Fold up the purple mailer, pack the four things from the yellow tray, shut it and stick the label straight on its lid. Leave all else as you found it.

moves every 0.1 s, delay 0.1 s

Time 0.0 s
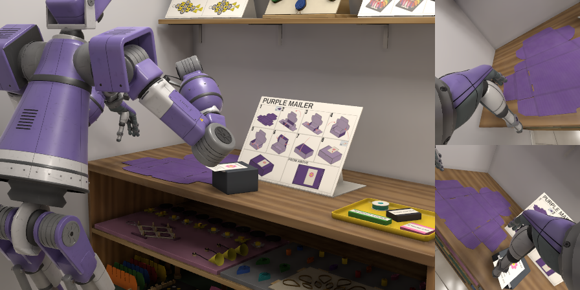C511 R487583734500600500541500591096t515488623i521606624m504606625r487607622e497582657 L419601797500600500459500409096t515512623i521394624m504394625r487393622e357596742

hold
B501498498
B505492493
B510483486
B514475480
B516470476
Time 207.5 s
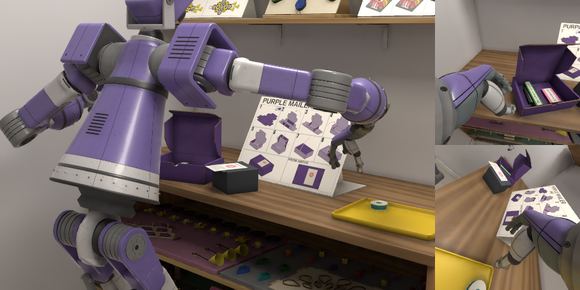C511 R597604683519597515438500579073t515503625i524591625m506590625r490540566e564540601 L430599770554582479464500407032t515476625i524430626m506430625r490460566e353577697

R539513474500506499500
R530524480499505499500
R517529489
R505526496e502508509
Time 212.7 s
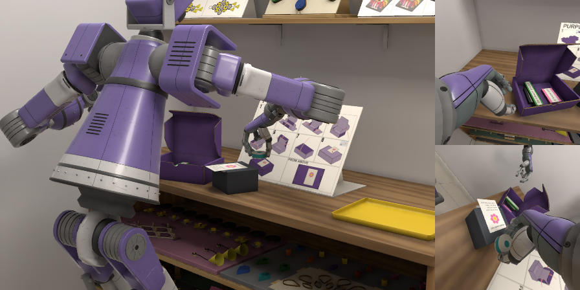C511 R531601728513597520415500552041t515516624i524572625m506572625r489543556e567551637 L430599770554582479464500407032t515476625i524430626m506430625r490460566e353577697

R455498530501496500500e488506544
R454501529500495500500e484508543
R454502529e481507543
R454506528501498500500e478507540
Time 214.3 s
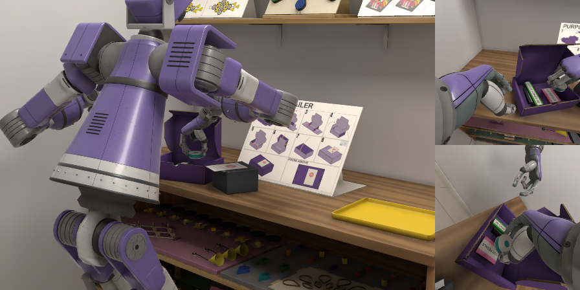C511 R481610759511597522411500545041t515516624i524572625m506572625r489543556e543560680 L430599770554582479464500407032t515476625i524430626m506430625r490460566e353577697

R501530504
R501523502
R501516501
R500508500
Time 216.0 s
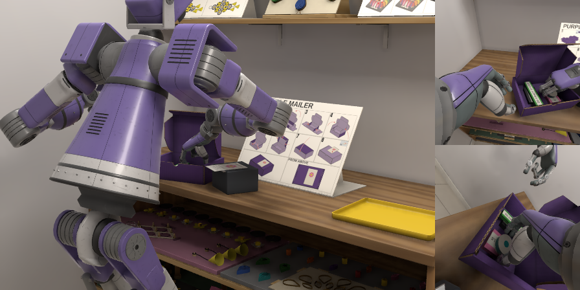C511 R482623760511597522411500545057t514510625i524581625m506581626r490541560e539567680 L430599770554582479464500407032t515476625i524430626m506430625r490460566e353577697

hold
R500498500t500501500
R500488499r500500501
R500475498e508486502
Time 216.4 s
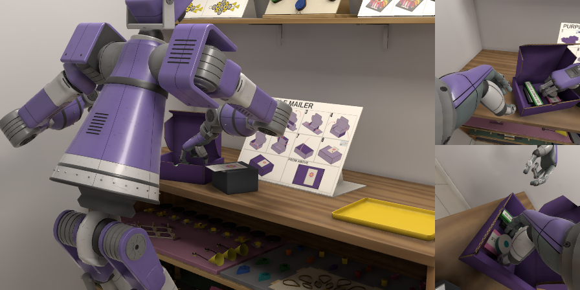C511 R482622760511597522411500545056t515511625i524582625m506582626r490540565e539566680 L430599770554582479464500407032t515476625i524430626m506430625r490460566e353577697

R499464493e513481501
R500459486
R511463475
R524471467
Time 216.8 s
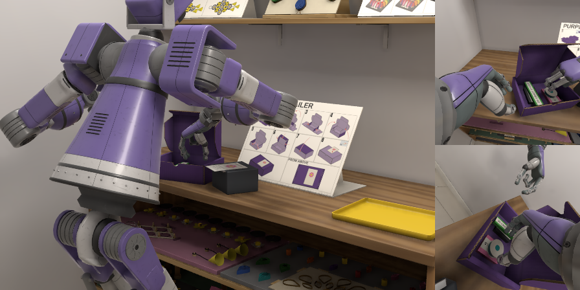C511 R482609757511597522411500545056t515511625i524582625m506582626r490540566e544560679 L430599770554582479464500407032t515476625i524430626m506430625r490460566e353577697

R536481467499502502500
R544485473499505504500
R550492482499508506500
R554495489499510508500
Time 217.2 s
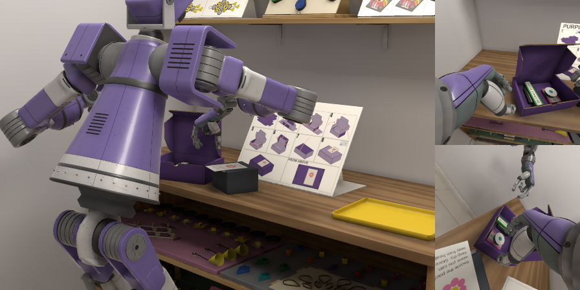C511 R495599745509597522412497548056t515511625i524582625m506582626r490540566e556556665 L430599770554582479464500407032t515476625i524430626m506430625r490460566e353577697

R556497493499511509500e516495463
R557497494499512509500
R556497494500512509500
R556497494500512509500
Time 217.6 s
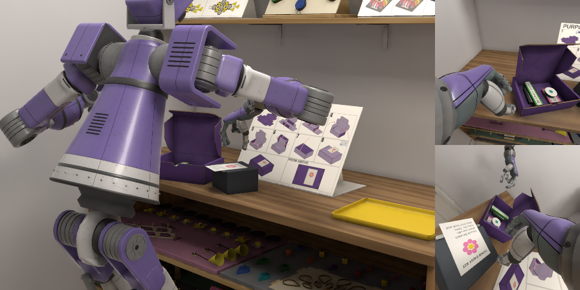C511 R517597741501598520422488561056t515511625i524582625m506582626r490540566e564554650 L430599770554582479464500407032t515476625i524430626m506430625r490460566e353577697

R556497494500511508500
R554498493499511508500
R553497494499511508500
R548497494500510507500e502496489
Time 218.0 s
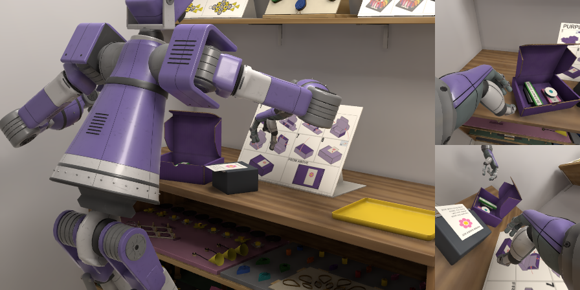C511 R540596738491597521435479573056t515511625i524582625m506582626r490540566e566554639 L430599770554582479464500407032t515476625i524430626m506430625r490460566e353577697

R535498496500507505500
R525499497500505503500
R511500499500503502500
hold
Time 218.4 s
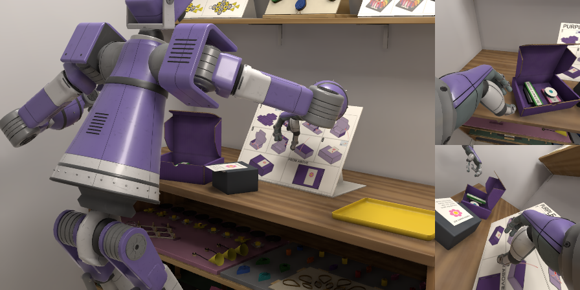C511 R556595736485596522446474580056t515511625i524582625m506582626r490540566e566553636 L430599770554582479464500407032t515476625i524430626m506430625r490460566e354577697

hold
hold
B499501500
B497505499
B493511497
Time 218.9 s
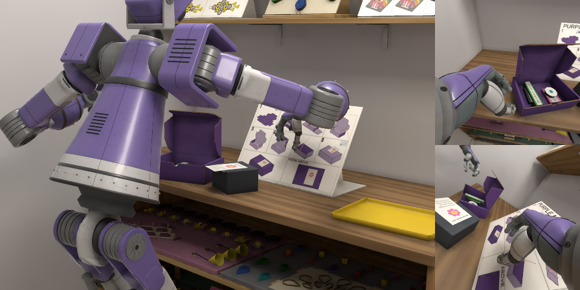C511 R557595736485596522447473580056t515511625i524582625m506582626r490540566e566553636 L430599770554582479464500407032t515476625i524430626m506430625r490460566e353577697

B489517495
B486522494
B483526494
B481530493
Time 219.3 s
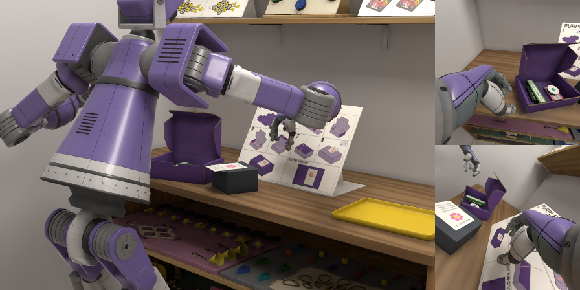C511 R550595735485596522448473581056t515511625i524582625m506582626r490540566e558553635 L424599771553582479463500407032t515476625i524430626m506430625r490460566e347577699

B479533492
B477536490
B476538490
B476538490
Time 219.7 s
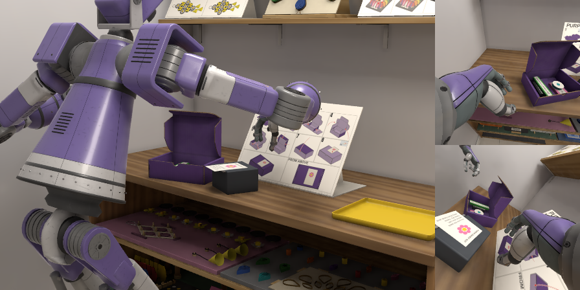C511 R537595734486596523450473582056t515511625i524582625m506582626r490540566e542553633 L411599773553582477461500408032t515476625i524430626m506430625r490460566e332577702

B476537491
R501501500 B477536491
B478533492
B480531492
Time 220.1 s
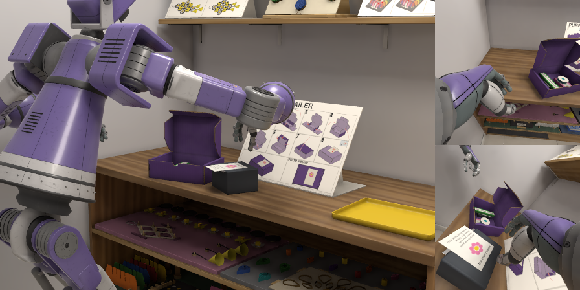C511 R520595733487596523452473584056t515511625i524582625m506582626r490540566e523553632 L395599775552582476458500409032t515476625i524430626m506430625r490460566e315577707

B483527493
B486523494
B488518495
B492512497
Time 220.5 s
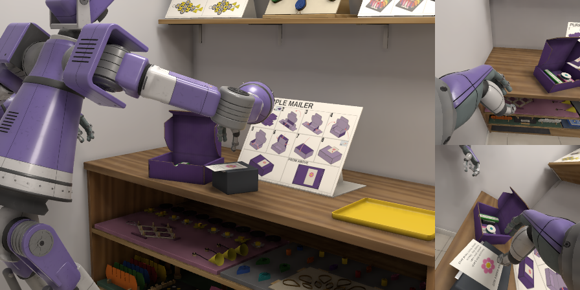C511 R508595732487596523454473585056t515511625i524582625m506582626r490540566e509554631 L384599777552582475456500410032t515476625i524430626m506430625r490460566e302577711

B496507498
hold
hold
hold
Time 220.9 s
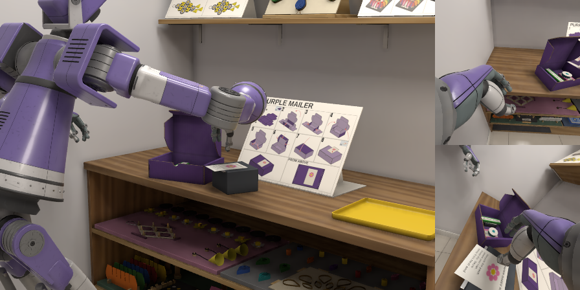C511 R504595732487596523454473585056t515511625i524582625m506582626r490540566e504553631 L381599778552582474456500410032t515476625i524430626m506430625r490460566e298577712

hold
hold
hold
hold
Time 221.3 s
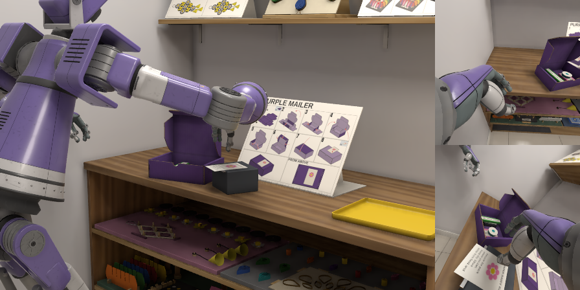C511 R504595732487596523454473585056t515511625i524582625m506582626r490540566e505553631 L381599778552582474456500410032t515476625i524430626m506430625r490460566e298577712

R501490506502505501500t500502500i500497500m500497500 L510503505500501499500t500503500i500497500m500497500
R501479513505511501500t500508500i500495500m500495500 L522506510499501498500t500508500i500492500m500492500
R502472518507515501500t500510500i500495500m500495500 L534509517498502497500t500511500i500489500m500489500
R502471519507516502500t500504500i500495500m500495500 L541511520498502497500
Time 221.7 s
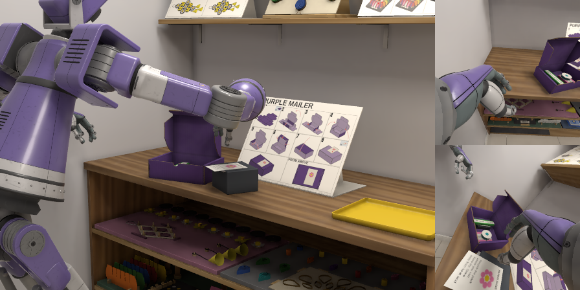C511 R505589736489595529463469588047t515516625i524578625m506578626r490540566e505553631 L387601780553581473455500411042t515482625i524424626m506424625r490460566e300577716

R501470520508517502500t500503500i500495500m500495500 L545512522498502496500
R500471520508517502500t501503499i500498500m500498499 L547513522498502496500
R497473520508516502500t501511498i499496499m500495498r500501498 L548513522498502496500
R492477522507516502500t500501500i500499500m500499500r500501500 L548513523498502495500e545516526
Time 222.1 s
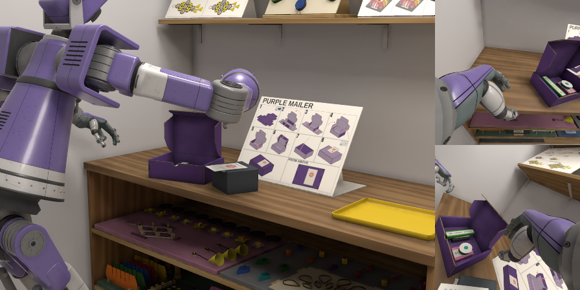C511 R505577745495591541486459590036t515522624i524573625m506573625r490540566e506549630 L406606789556577468451499413054t515488625i524418626m506418625r490460566e311580731

R485482527502514504500t500504500i500497500m500497500r500500499 L547513523498502495500e547516521
R479484532497512507500t500495501i500500501m500501501r500500501 L548513522498502496500e550513520
R472490537494512509500 L549513523498502496500
R468495539492512509500i500501500e492499550 L548513523498502496500
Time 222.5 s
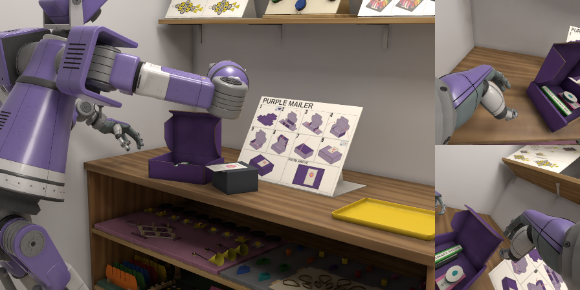C511 R498569757497591542507458591033t515524624i524571626m506571625r490540565e506548639 L426611798559572463448499415055t515488625i524418626m506418625r490460566e330586742

R465498539492511508500t500499500e488497553 L547513523499502496500
R464498538492511508500e483496553 L547513522499502496500
R462498539492511509500e478495555 L545512521498502496500
R463499540492511509500e474493554 L540511518498502496500
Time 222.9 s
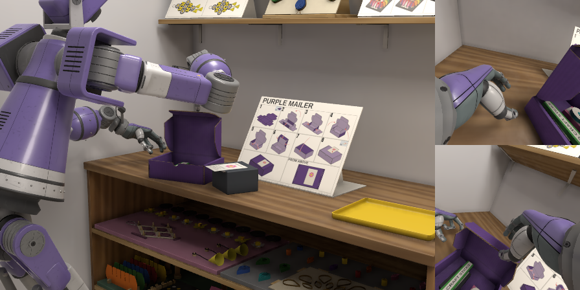C511 R483569773491594532527471592035t515521624i524572625m506572625r490541566e501547660 L446616808561567458444499417055t515488625i524418626m506418625r490460566e353586749

R467499536493510508500e473492548 L529509512
R468498533493509507500 L520505507500500498500
R476499525495507505500 L510502504500500499500
R484500516497505503500
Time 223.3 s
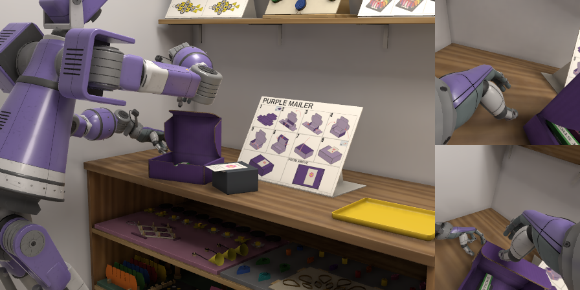C511 R469568787483596523542486590035t515521624i524572625m506572625r490541566e489543681 L457619813563564456443500418055t515488625i524418626m506418625r490460566e370581753

R493500507
hold
R500500500500500500500
hold
hold
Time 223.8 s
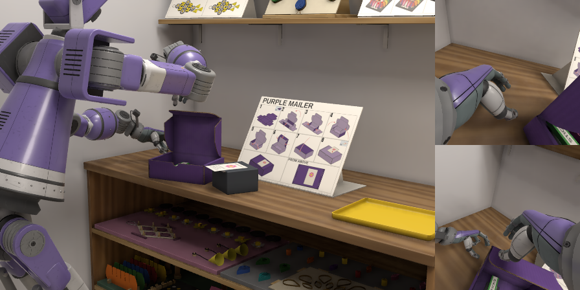C511 R466568790482596522545488589035t515521624i524572625m506572625r490541566e485542687 L457619813563564456443500418055t515488625i524418626m506418625r490460566e371580754

R502510501495500503500 L511501493
R503520500490500505500 L522501486
R501522498490500505500 L529502482
R498516495492500504500 L527501483
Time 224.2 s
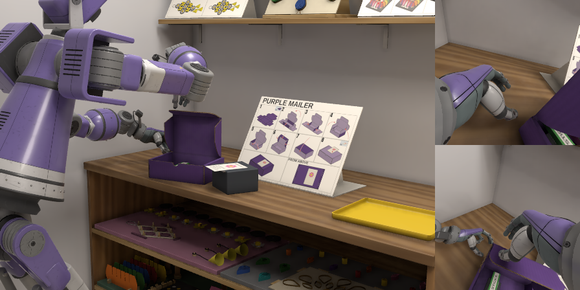C511 R467572790479597515545496589035t515521624i524572625m506572625r490541566e483542688 L461620810563564456443500418055t515488625i524418626m506418625r490460566e373581753

R496513493494500503500 L518500484
R495514492494500503500 L508500487
R495514491 L502500493
R494513489
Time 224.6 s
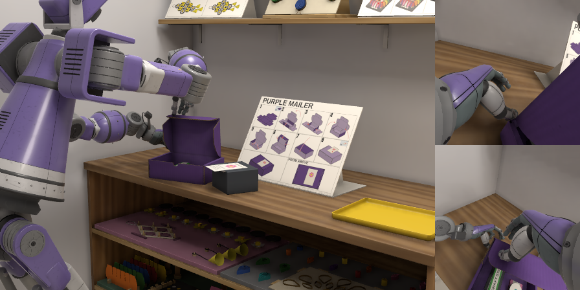C511 R465578787474596505545507589035t515522624i524572625m506572625r490541566e482544689 L469620804563564456443500418054t515488625i524418626m506418625r490460566e376583750

R492513483505501497500e515513481
R490514478511501494500t499500500 Lt501502500
R487516475514500491500
R487518476514500489500
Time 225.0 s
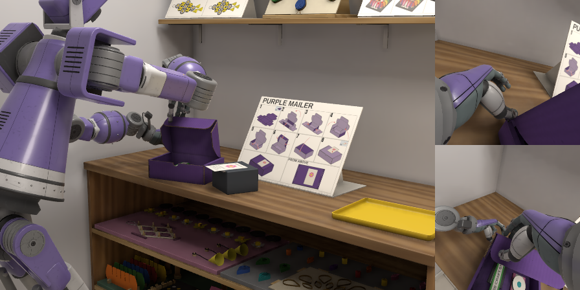C511 R462583781478597512546500589036t515521624i524572625m506572625r490541566e487549682 L469620803563564456443500418054t515487625i524418626m506418625r490460566e375583749

R486521476514500488500
R487522478513501487500
R488524480512502486500
R489526482511502486500t499500500e495525485
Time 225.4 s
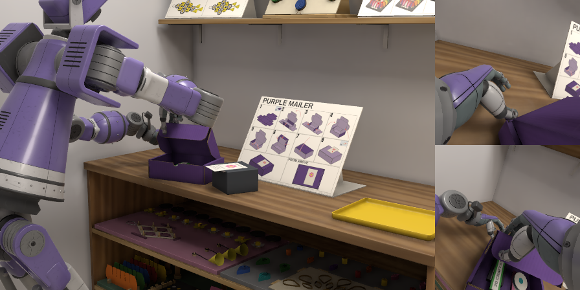C511 R457591772494595531544475586036t515521624i524572625m506573625r490541566e490560672 L469620803563564456443500418054t515488625i524418626m506418625r490460566e376583749

R490525485510503487500e493522489
R492522487508503488500
R494514492505502493500t500501500 Lt500502499
R498506498t500502500
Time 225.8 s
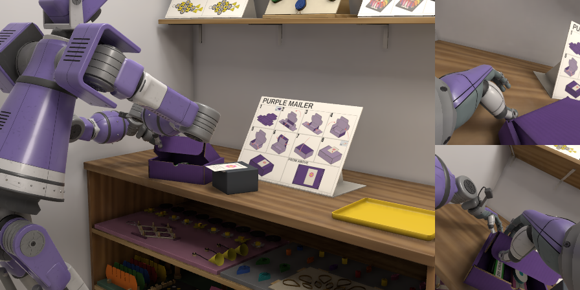C511 R454600765513589544541455579038t515519625i524573625m506573625r490541566e488569667 L469620803563564456443500418054t515488625i524418626m506418625r490460566e376583749

Rt500503500m500498500
Lt500503500
R500502500500500499500t500502500i500501500m500499500
R499508498500501498500m500500499 L499501499
R497514496499501496500t500503499 L498501498t500503501
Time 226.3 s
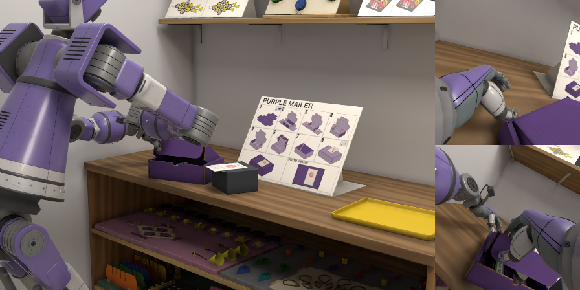C511 R454601765515588545540453578039t515519625i524573625m506573626r490541566e487571666 L469620803563564456443500418054t515488624i524418626m506418625r490460566e376583749

R498517497498502496500
R499516500496502498500 Lt500504500
R501513501491501502500 Lt500505500
R501509501486500506500t501504500e501490511
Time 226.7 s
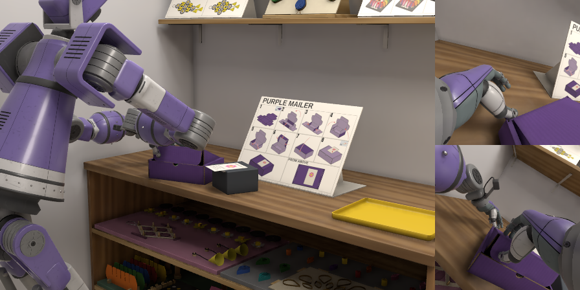C511 R453607763520588542540453579041t515518624i524574625m506574625r490541566e484573667 L469620803563564456443500418053t515487625i524418626m506418625r490460566e375584749

R501506502483500508500t501505500m499499501
R501506502482500509500
R501505503482500509500
R502504503482500509500m500500501 Lt499504499
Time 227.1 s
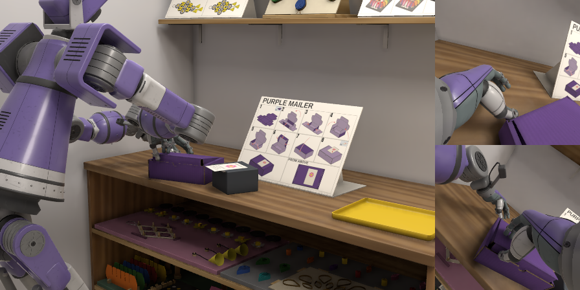C511 R453610763511597522544476587039t515520625i524574625m506573625r490541566e484569672 L469620803563564456443500418055t516488625i524418626m506418625r490460566e375584749

R502505503482500509500
R502506503484500509500t500503499
R501505501490500506500t500500499m501502501
R500502500t500498500
